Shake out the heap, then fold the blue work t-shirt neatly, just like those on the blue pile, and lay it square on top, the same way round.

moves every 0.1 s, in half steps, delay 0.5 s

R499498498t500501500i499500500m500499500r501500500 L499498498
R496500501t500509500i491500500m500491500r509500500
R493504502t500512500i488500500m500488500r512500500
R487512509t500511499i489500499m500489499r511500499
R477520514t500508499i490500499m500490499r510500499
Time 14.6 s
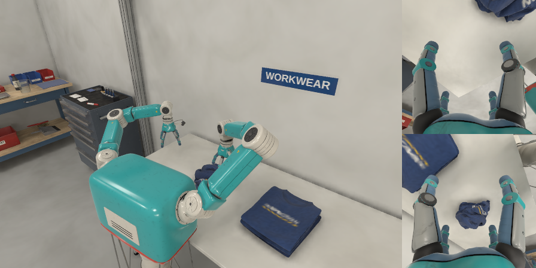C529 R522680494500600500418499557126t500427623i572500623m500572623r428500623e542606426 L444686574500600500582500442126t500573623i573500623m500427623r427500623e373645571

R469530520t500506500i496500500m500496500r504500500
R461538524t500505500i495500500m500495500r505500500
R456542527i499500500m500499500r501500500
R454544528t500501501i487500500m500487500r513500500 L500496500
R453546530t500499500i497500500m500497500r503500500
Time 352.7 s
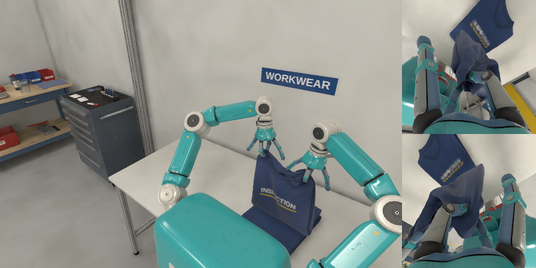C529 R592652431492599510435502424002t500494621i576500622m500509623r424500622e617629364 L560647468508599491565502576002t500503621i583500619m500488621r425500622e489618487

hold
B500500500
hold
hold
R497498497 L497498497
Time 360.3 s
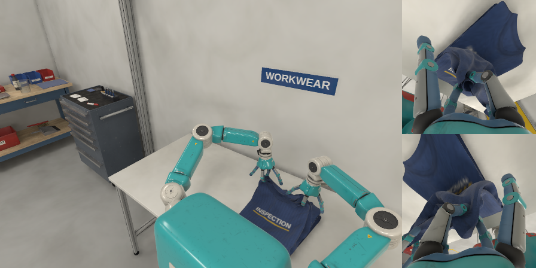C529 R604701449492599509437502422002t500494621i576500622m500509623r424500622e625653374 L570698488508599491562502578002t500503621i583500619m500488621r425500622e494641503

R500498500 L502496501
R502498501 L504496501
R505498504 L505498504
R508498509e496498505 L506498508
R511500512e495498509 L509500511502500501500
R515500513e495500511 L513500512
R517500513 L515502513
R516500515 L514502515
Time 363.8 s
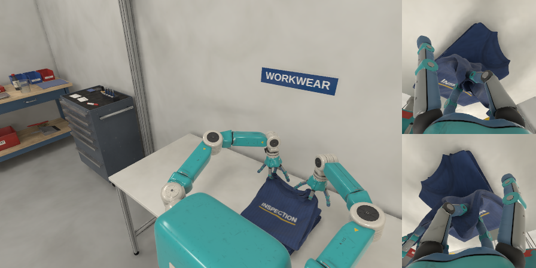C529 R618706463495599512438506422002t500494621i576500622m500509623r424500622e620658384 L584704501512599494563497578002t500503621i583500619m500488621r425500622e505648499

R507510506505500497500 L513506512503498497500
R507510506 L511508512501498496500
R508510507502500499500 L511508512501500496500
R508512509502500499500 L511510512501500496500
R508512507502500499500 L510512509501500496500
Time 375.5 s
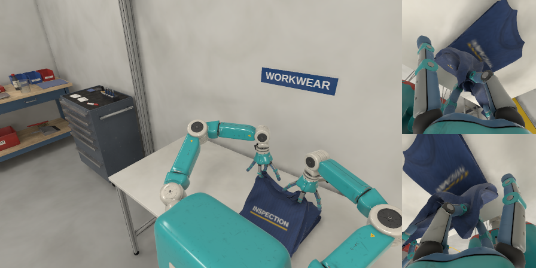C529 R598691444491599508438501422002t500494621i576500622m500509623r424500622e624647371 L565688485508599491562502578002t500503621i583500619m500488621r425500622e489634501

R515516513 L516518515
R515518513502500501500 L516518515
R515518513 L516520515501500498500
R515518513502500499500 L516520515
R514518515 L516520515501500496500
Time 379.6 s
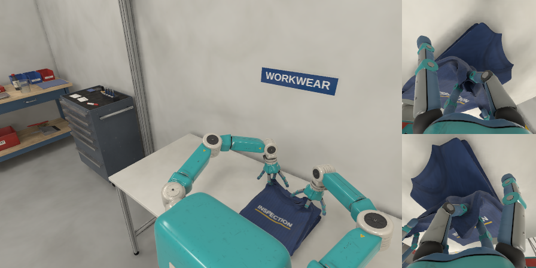C529 R614716460492599515437507423002t500494621i576500622m500509623r424500622e624662379 L584715502515598491562497579002t500503621i583500619m500488621r425500622e504654502

R503520503502500499500 L503520503503498497500
R503518503503500497500 L501520502
R504518501 L499518502
R502516501502500499500 L502514501502500499500
R502512501 L502512501
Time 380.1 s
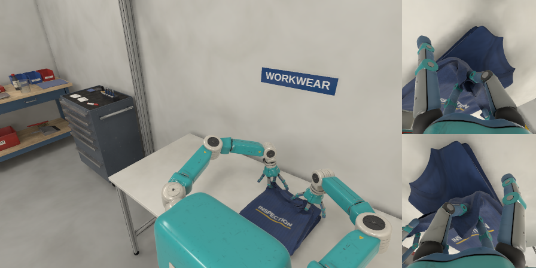C529 R616722462494598517437510423002t500494621i576500622m500509623r424500622e624665380 L585722503518598492562495578002t500503621i583500619m500488621r425500622e504657503

R500506500 L501508498
R500504500501500498500 L500504500501500498500
hold
R498498499
hold
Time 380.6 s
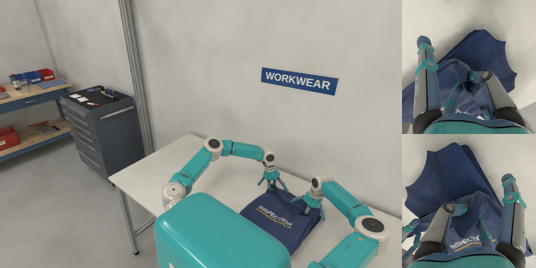C529 R617728462495598519437512423002t500494621i576500622m500509623r424500622e624668380 L586727504519598494561493579002t500503621i583500619m500488621r425500622e505660503

hold
hold
hold
hold
hold
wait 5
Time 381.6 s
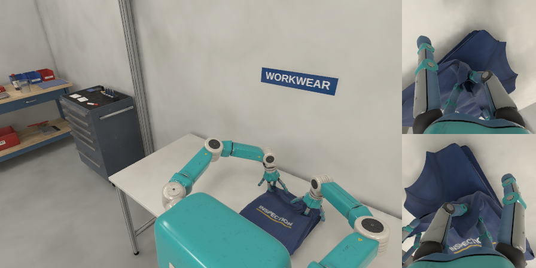C529 R617729463496598519437513423002t500494621i576500622m500509623r424500622e624669380 L586728504520598494561492579002t500503621i583500619m500488621r425500622e505661503

R503498503t500516489i501500499m500471477r499500499 L500494500t500484488i503500498m500524484r498500499
R507498506t500502496i509500495m500488489r492500495 L503492503502500501500t500499496i507500495m500510494r491500495
R505496506t500484501i514500492m500511498r485500491 L505494506t500519501i511500491m500490501r488500494
R505496506502500501500t500480502i515500491m500521500r485500491 L503496505t500522501m500481502r485500491
R508496509t500478502i513500491m500525502r489500492 L506496508t500524501m500478503r489500492
R512496514502500499500t500487501i508500493m500517502r492500494 L509498511503500497500t500513501m500486502r494500495
R516496515503500497500t500495501m500506501 L512500514i505500496m500495501r497500497
R516496515504500495500i502500498 L512498514503500497500r496500497
R514498515504500495500t500503499i502500498m500496499r498500498 L513498512504500495500t500499500i505500496r497500497
R516496515504500495500t500507498i500500499m500490498r501500501 L511498514506500495500t500499500
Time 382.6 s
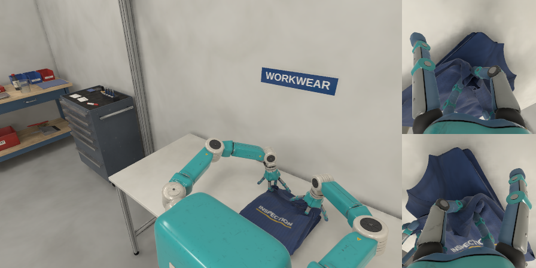C529 R619729464496598520437513423023t500480622i588500615m500516621r411500615e624670381 L587728506519598495561492578024t500519622i590500614m500481621r413500616e506661503

R516496515504500495500t500505498i498500502m500493498r503500503 L511498514505498497500i502500498r497500497
R515496513503502497500t500502500m500497500 L511496514503498497500r493500494
R515498513503502497500e492500512 L511498514503500497500
R516498515505500497500i501500499m500501501e492498512 L511498512504500495500i502500498r495500495e508500494
R514498515506500495500i502500498r499500499 L510498509504500495500r499500499
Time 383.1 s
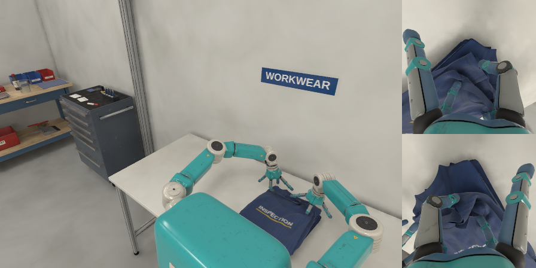C529 R623729468498597522438516424048t500469623i593500611m500531623r405500610e622671384 L591728509522597497561488578049t500531623i594500610m500469623r408500613e508663502

R514498510t500496501i505500495m500506501r495500496 L510496509505500497500
R512500510503500497500i507500494 L508502509505500497500
R512500510504500495500 L508502509503500497500
R512500510504502495500i503500497m500502500 L507500511504498495500
R512500510503502497500i502500498 L508498509
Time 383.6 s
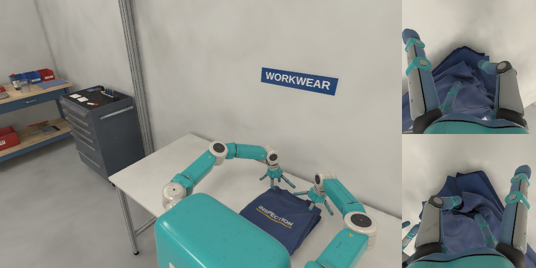C529 R628729473502597525438521425039t500473622i591500613m500525622r409500613e620671387 L594729513525597500560484578048t500531623i594500610m500469623r404500609e510664500

R512500510503500497500 L506500508503500497500
R512500510504500495500i501500499 L508500509503500497500
R510498509504500495500 L508500509506500495500
R512498510503500497500 L508500507
R512500510505500497500 L508500509503500497500
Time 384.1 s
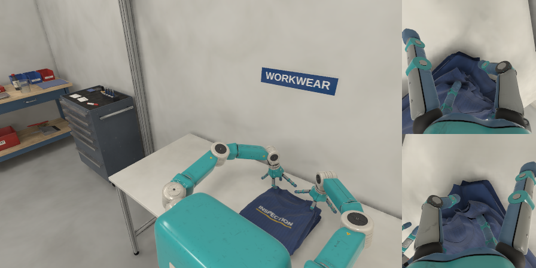C529 R632730476506596528438526426048t500470623i596500609m500530623r404500609e618672389 L597729516529596504559479578048t500531623i594500610m500469623r404500609e512665499

R512500510505502497500 L508498509504500495500
R512498510504502495500 L508496509
R512496510504500495500 L506496508503498497500
R512496510503500497500 L508498509505498497500
R512498510503500497500 L508498509505500497500
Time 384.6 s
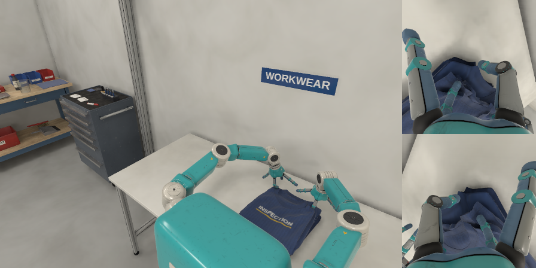C529 R635730479509595531439530426048t500470623i596500608m500531623r404500609e616673392 L599730519531595507558475577048t500531623i594500610m500469623r404500609e513666498

R510498509504500495500 L508498509504500495500
R510494509 L506494508504500495500
R508482507502502499500 L505482506
R503470503 L503470503
R501460498501500498500 L499460498
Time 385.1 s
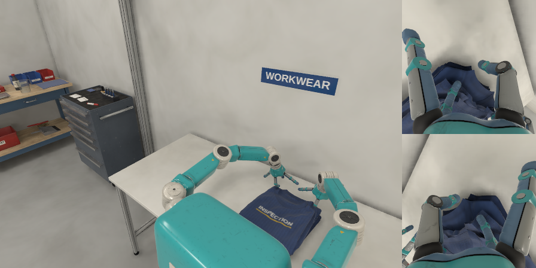C529 R639731482512593534440534428048t500470623i596500608m500531623r404500609e614675394 L602730522534593510557471577048t500531623i594500610m500469623r404500609e515668497

R497456495 L495456494
R492456491 L492454493
R490458491 L490460491
R492474493 L493474494
hold
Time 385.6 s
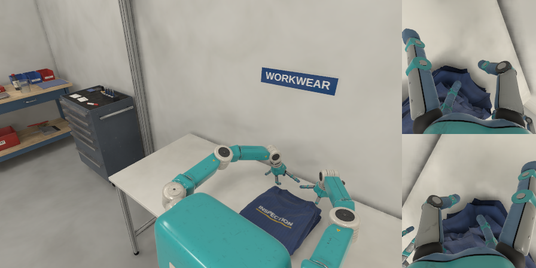C529 R641728485514592536440537429048t500470623i596500608m500531623r404500609e612674396 L604727524537592512556467576048t500531623i594500610m500469623r404500609e516667496

R498496499
L499496498
hold
hold
hold
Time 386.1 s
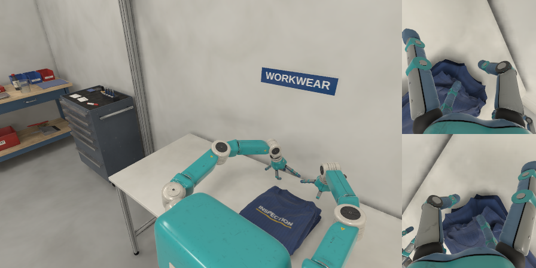C529 R640719483515592536440537429048t500470623i596500608m500531623r404500609e614669394 L603718523537592513556467576048t500531623i594500610m500469623r404500609e513661497

R497498497499500502500t500505500m500495500 L497498497499500502500t500495500i502500498m500505500
R492498491497500503500 L492498491497500503500
R486498485494498507500t500503499m500497499 L488498484494500505500t500498500m500504499
R481500480493498508500t500508497i497500503m500488496r501500501e509494492 L481498480491500508500t500493498i500500499m500512496r503500502
R478502477491498510500t500501500i500500501m500499500r500500499e507492490 L478500477491502510500t500497499i502500498m500505498r501500500
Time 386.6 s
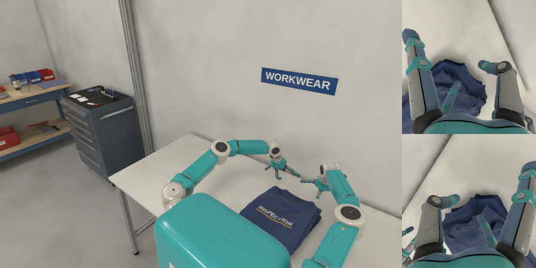C529 R640718483515592536440537429048t500470623i596500608m500531623r404500609e614669394 L602718523537592512556467576048t500531623i594500610m500469623r404500609e513661497

R476500474490498512500t500499501 L476500474489502509500t500494498i501500499m500509497r503500502
R473500473488498511500r499500499 L475500472488500511500t500503501i503500497m500495502r497500498
R475502474488498511500i501500499r498500498 L475500472488500511500
R476500474490498512500i502500498r498500498 L477500472488502511500
R475500474490500512500r497500497 L475500474488502511500i505500495
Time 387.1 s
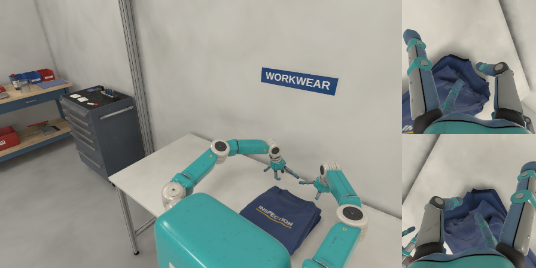C529 R637719481510594533439532427036t500476622i596500609m500524622r404500609e615668392 L600718520533594509558473577036t500525623i594500611m500475622r405500609e512660498

R476500476490500512500r498500498 L476502474490502512500
R477502479491498510500 L480500477491500510500
R484500485494498507500 L486500483494500507500i503500497
R491500489494500505500r498500498 L489498488496500505500i503500497
R495498494 L493498494
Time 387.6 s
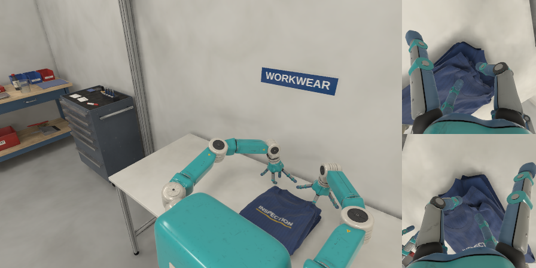C529 R630720473498597523438517424037t500475623i595500610m500525623r407500611e617667390 L593719512522597497561488579037t500525623i592500612m500475623r403500608e510659499

hold
Rr498500498
hold
Rr496500496
R497498497 L499498498500502500500
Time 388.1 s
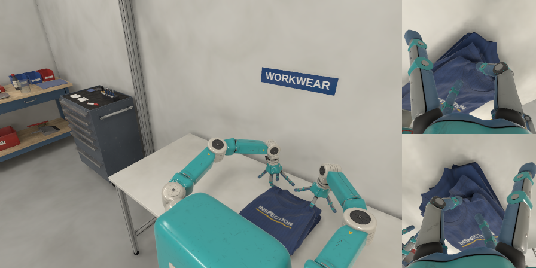C529 R626721469492598516437507423037t500475623i595500610m500525623r407500612e619668388 L589720507515598491562497579038t500526623i593500612m500474623r403500608e509659500

R497500495499498502500 L498502499498502499500
R498504493499498504500 L496506499496504501500
R498508493498500506500 L496510499495506503500
R498510491496500507500 L496514499495506503500
R498512491496498507500 L496518501495506503500
R496514493496498507500 L496518501493506502500
R497514495496500507500 L496518499493508504500
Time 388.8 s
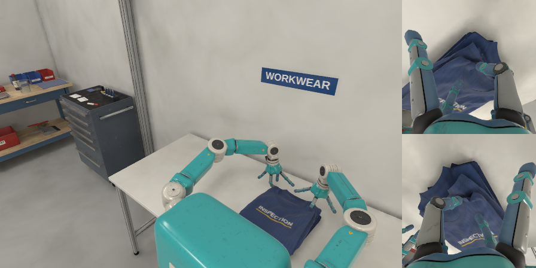C529 R625721468491598516438507422037t500475623i595500610m500525623r408500612e619668388 L589720507515598490562498578038t500526623i593500612m500474623r403500608e510659500

R499514496498500506500 L496518499494508505500
R499516498499500504500 L498518499495506503500
R499516498 L498520499
R498516499 L499520498
R500516500 L498516499
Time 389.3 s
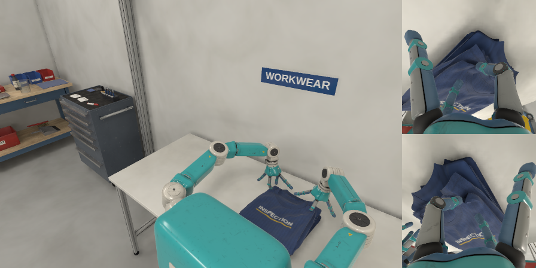C529 R625725466484598512438499421037t500475623i595500610m500525623r408500612e619671389 L588726507512598483567504574038t500526623i593500612m500474623r403500608e511664500

R498514499 L498514499
R498508499 L498510499
R499502498 L498504499
R499500498
L500500500
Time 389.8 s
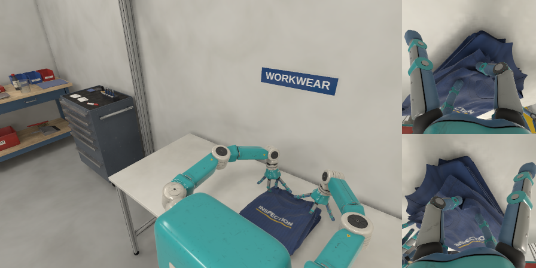C529 R625730466481598511438497422037t500475623i595500610m500525623r408500612e618674389 L588731507510597480570508571038t500526623i593500612m500474623r403500608e513669498

hold
L499498498t500500501
hold
Lm500500501
hold
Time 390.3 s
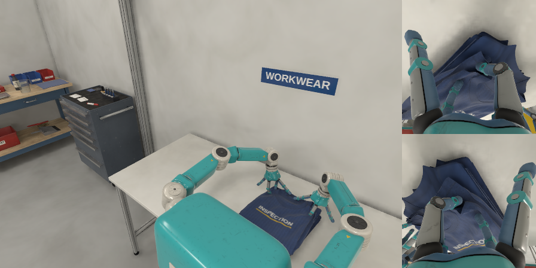C529 R625732466481598511438497422037t500475623i595500610m500525623r408500612e618676389 L587734507510598480570508571038t500526623i593500612m500474623r403500608e513670499

hold
hold
hold
R499498498t500505500m500496500 L499498498t500494500m500506500
R497500495e503494497 L497496497
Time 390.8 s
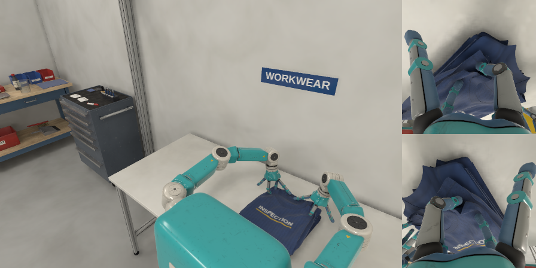C529 R625732466481598511438497422037t500475623i595500610m500525623r408500612e618676389 L587734507510598480570508571038t500526624i593500612m500475623r403500608e513670498

R495500494t500505500m500496500 L495494496t500493500m500506500
R495498494t500505500m500496500 L495496494t500494499m500506499
R495498494t500505500m500496500 L495496494t500494499m500506499
R495496494t500505500m500496500 L495494496t500494500m500506500
R495496494t500505500m500496500 L493494494t500495500m500505500
R495496494t500505500m500496500 L493494494t500495500m500505500
R495494494t500505500m500496500 L495494494t500495500m500506500
R495494494t500505500m500495500 L495494496t500495500m500505500
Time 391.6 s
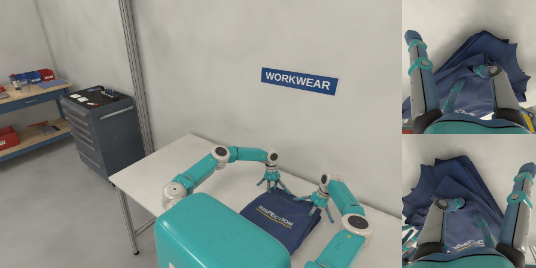C529 R624733465482598511438497422027t500481623i595500610m500521623r408500612e619675388 L587733506510598480570508571024t500518624i593500612m500480623r403500608e513669499

R495494494t500505500m500495500 L495496496t500495500m500506500
R495494494t500505500m500495500 L495496494t500494500m500506500
Rt500505500i501500499m500495500 Lt500494499m500506499
Rt500506500m500495500 Lt500493499m500509501
Rt500506500m500494500 Lt500496499m500510500
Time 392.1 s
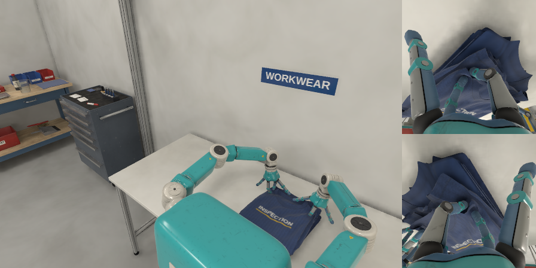C529 R623733464482598511438497422014t500489623i595500610m500516623r408500612e620675387 L586733505510598480570508571008t500510623i593500612m500488623r403500608e511668500

Rt500506499m500493499 Lt500487493i503500498m500518489r501500501
Rm500491500 Lt500477485i501500500m500533477r504500503
Rt500510495m500487495 Lt500471478i497500502m500541465r506500505
Rt500520488i499500500m500475483r498500498 Li494500505r505500504
Rt500528480i497500503m500465470r501500501 Li494500504r505500504
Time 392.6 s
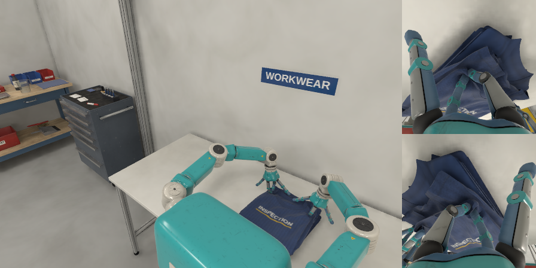C529 R623732463482598511438497422002t500495624i595500610m500510624r408500612e621674386 L585732505510598480570508571000t500505625i593500612m500492627r403500608e510668501

Rt500530477i495500504m500463466r503500503 Li497500502r505500504
Ri495500504m500462468r504500503 Li498500501r506500504
Rt500529478i495500503r504500503 Li495500503r506500504
Ri496500503m500462468r504500503 Lt500474480r505500503
R499496498i497500502 L498494499i495500503r505500503
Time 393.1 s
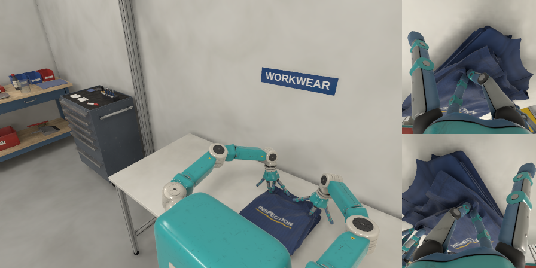C529 R623732463481598511438497422000t500495626i594500611m500509626r408500612e621674386 L585732505510598480570508571000t500503624i589500615m500492627r408500612e510668501

R499492498i496500503 L498492499i496500502r504500502
R499488498i498500501 L499488498r504500502
R499484498 L499484498i498500501
R497480497i501500500 L497480497i498500501r503500501
R497478497 L497480497i498500501r503500501
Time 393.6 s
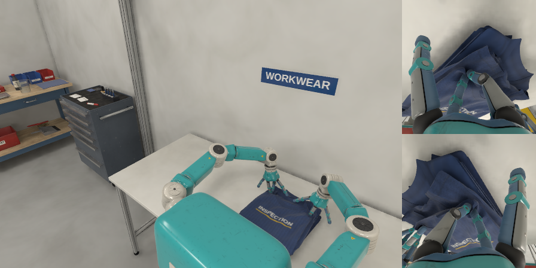C529 R623732463481598511438497422000t500496625i586500617m500509626r413500616e621674386 L585732505510598480570508571000t500503624i583500618m500492627r416500618e510668501

R499478498 L497478497r503500501
R499480498i501500499 L497478497
R496480499i498500501 L496480499i499500500
R496480499 L498480499
R497480497i497500502 L499480498i498500500
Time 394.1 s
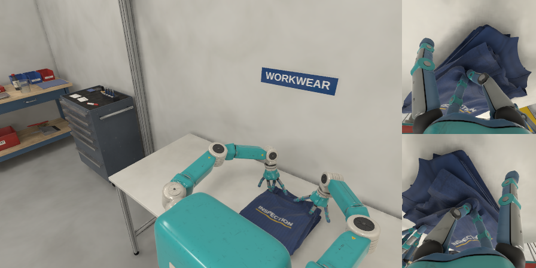C529 R622729463481598511438497422000t500496625i581500620m500509626r415500618e621673385 L585730505510598480570508571000t500503624i579500621m500492627r421500621e510666501

R499482498i497500502 L499482498
R499486498i498500501 L497486497
R496490499i499500500 L496490499
L498494499
Ri499500500
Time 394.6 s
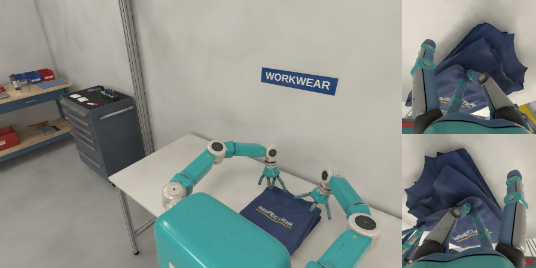C529 R622725463482598511438497422000t500496625i583500619m500509626r415500618e621671385 L584725504510598480570508571000t500503624i576500621m500492627r424500621e509663501

Ri497500501
hold
Ri497500501
hold
hold
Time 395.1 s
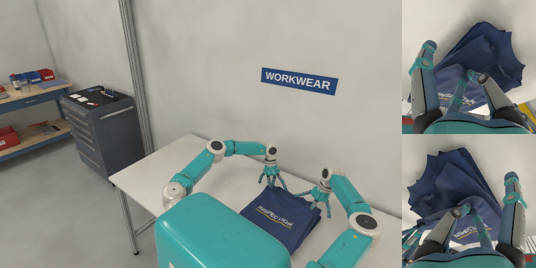C529 R622722463481598511438497422000t500496625i580500620m500509626r415500618e621669385 L584722504510598480570508571000t500503624i575500622m500492627r424500621e508662501

hold
L499496498
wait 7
Lm500541466
hold
hold
hold
hold
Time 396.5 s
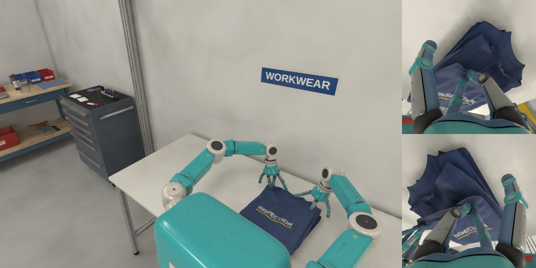C529 R622722463481598511438497422000t500496625i575500622m500509626r415500618e621669385 L584722504510598480570508571000t500502624i575500621m500492628r424500621e509662501

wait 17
R499494498 L498494499
R499490498499498502500 L497492497
R497486497 L495486496
R495482496 L495482496
R493476494 L493476494
R492474491498500499500 L492472491499500502500
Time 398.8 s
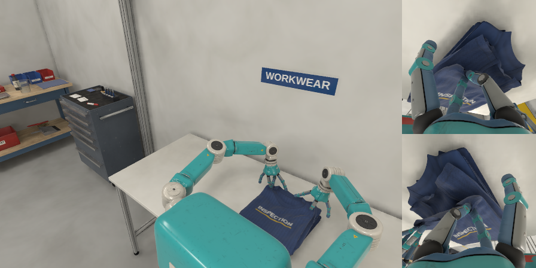C529 R622722463481598511438497422000t500496625i575500622m500509626r415500618e621669385 L584722504510598480570508571000t500501623i575500621m500492628r424500621e509662501

R492472491498500501500 L492470491
R492470491e501480496 L492472491498500501500e498492501
R492470491 L490472491e492480500
R490472491 L488470490e494476500
R491472489499500502500 L490470491e489482501
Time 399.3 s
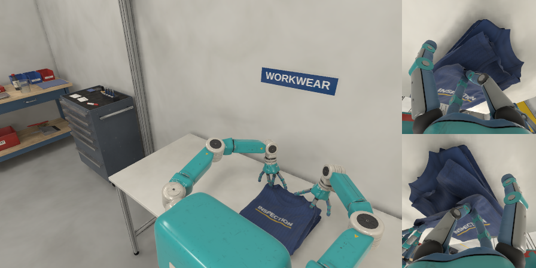C529 R621718462481598510439496421000t500496625i575500622m500509626r415500618e621668384 L583718503509598480570508571000t500501623i575500621m500492628r424500621e507660502

R491470489 L490472491499500502500
R486472490498500501500 L486470490
R485472487 L486470485
R486470485 L486470485
R486470485 L486470485498500501500
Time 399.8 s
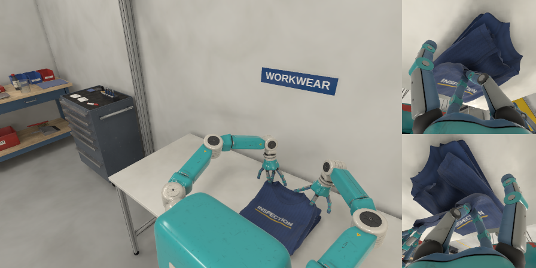C529 R619711460480597509439495421000t500496625i575500622m500509626r415500618e622663383 L581711501508597479569509571000t500501623i575500621m500492628r424500621e505655502

R486474485499500502500 L485472487
R487474488 L487474488
R490476491 L490476491
R495476494 L495476496
R503478503 L505480506
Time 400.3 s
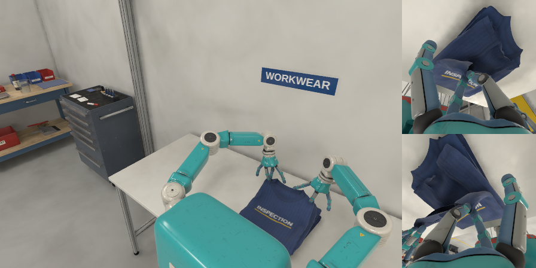C529 R616704457479597509439494421000t500496625i575500622m500509626r415500618e623660380 L578704498508597479569510571000t500501623i575500621m500492628r424500621e502651502

R511480512501500498500 L515482513502500499500
R516488515503500497500 L518488516503500497500
R518494516504500495500 L516492515504500495500
R514496515 L515496513503500497500
R511498512503500497500 L513498512503500497500
